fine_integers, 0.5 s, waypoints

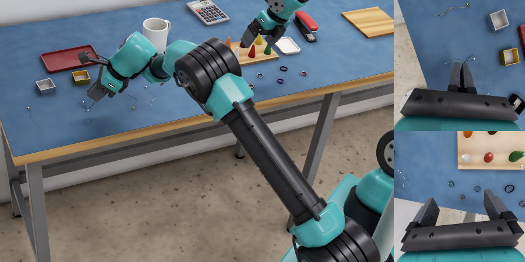R 570 -395 136, 34 14 -93, -32 -91 -26, 94. L 812 71 76, 48 33 -81, 57 -82 0, 4. Camera -116 1078 1162, 38 -65 -66, -81 -57 9
56964,-39486,13560,-28426,5465,-4657,9400,81230,7054,7595,-27030,-8470,-8656,391

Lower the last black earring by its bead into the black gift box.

56966,-39486,13561,-28426,5466,-4657,9400,81227,7058,7848,-27038,-8452,-8652,0
